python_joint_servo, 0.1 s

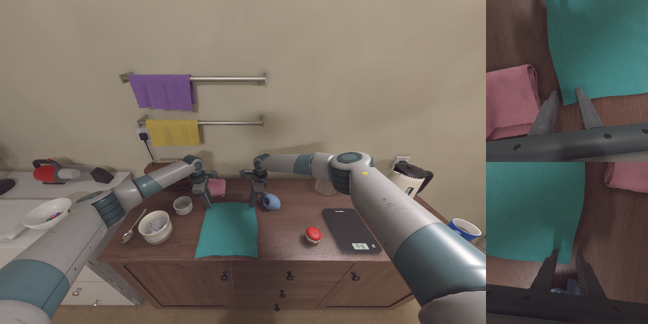R joints 84 12 -112 61 104 -60 -45, 725 -44 134, -1 17 -99, 100 1 -1, 36. L joints 66 27 -74 69 77 -80 -51, 719 176 133, 0 -17 -99, -100 0 0, 35. Torso joints 753. Base. Head 0 35. Camera 146 1 803, 82 0 -58, 0 -100 0
right.servo_j([1.468, 0.216, -1.952, 1.066, 1.815, -1.046, -0.788])
right.gripper.move(0.036)
left.servo_j([1.158, 0.479, -1.299, 1.203, 1.336, -1.392, -0.897])
left.gripper.move(0.035)
torso.move(0.753)
base.move(0.000, 0.000, 0.000)
head.move(0.000, 0.610)

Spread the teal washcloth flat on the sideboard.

right.servo_j([1.464, 0.216, -1.954, 1.068, 1.807, -1.037, -0.780])
left.servo_j([1.153, 0.476, -1.300, 1.199, 1.332, -1.386, -0.901])
head.move(-0.002, 0.610)
